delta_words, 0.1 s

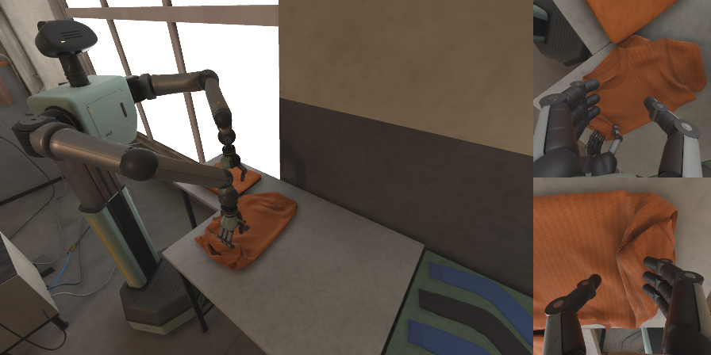R -170 849 727, -1 100 1, -60 0 -80, 61, tips 0 -40 145, 23 38 146, 0 38 146, -23 38 146. L -186 717 966, 1 100 0, 97 -1 23, 65, tips 0 42 145, 23 -41 147, 0 -41 147, -23 -41 147. Base. Camera 924, -2 59 81, 100 4 0

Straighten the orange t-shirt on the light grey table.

R down 5 near 1 open 1t500500500i500500500m500500500r500500500 L right 0 open 1t500500500i500500500m500500500r500500500 B500500500
